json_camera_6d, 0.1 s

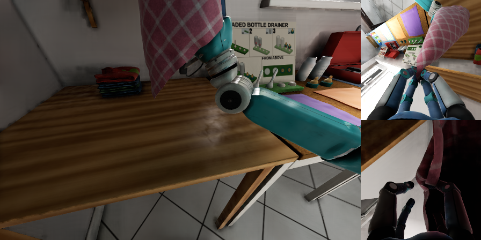R 13 -236 216, -49 -84 -23, 10 21 -97, 42, tips 0 -28 123, 27 0 123, 0 28 123, -27 0 123. L -29 -418 56, 56 40 73, -55 83 -5, 0, tips 0 5 126, 8 0 124, 0 -8 125, -6 0 128. Base. Head -11 37. Camera 996, 0 -80 -61
{"right": {"position": [0.013, -0.236, 0.216], "rotation": [-0.863, 0.504, 0.017, 0.102, 0.207, -0.973], "gripper": 0.042, "thumb": [0.000, -0.028, 0.123], "index": [0.027, 0.000, 0.123], "middle": [0.000, 0.028, 0.123], "ring": [-0.027, 0.000, 0.123]}, "left": {"position": [-0.029, -0.418, 0.056], "rotation": [0.625, 0.374, -0.685, -0.549, 0.834, -0.045], "gripper": 0.000, "thumb": [0.000, 0.005, 0.126], "index": [0.008, 0.000, 0.124], "middle": [0.000, -0.008, 0.125], "ring": [-0.006, 0.000, 0.128]}, "base": [0.000, 0.000, 0.000], "head": [-0.200, 0.649]}

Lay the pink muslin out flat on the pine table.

{"right": {"position": [0.013, -0.236, 0.216], "rotation": [-0.863, 0.504, 0.017, 0.102, 0.207, -0.973], "gripper": 0.042, "thumb": [0.000, -0.028, 0.123], "index": [0.028, 0.000, 0.123], "middle": [0.000, 0.027, 0.123], "ring": [-0.028, 0.000, 0.123]}, "left": {"position": [-0.029, -0.418, 0.056], "rotation": [0.625, 0.374, -0.685, -0.549, 0.835, -0.046], "gripper": 0.000, "thumb": [0.000, -0.015, 0.114], "index": [-0.013, 0.000, 0.109], "middle": [0.000, 0.018, 0.108], "ring": [0.023, 0.000, 0.110]}, "base": [0.000, 0.000, 0.000], "head": [-0.200, 0.649]}
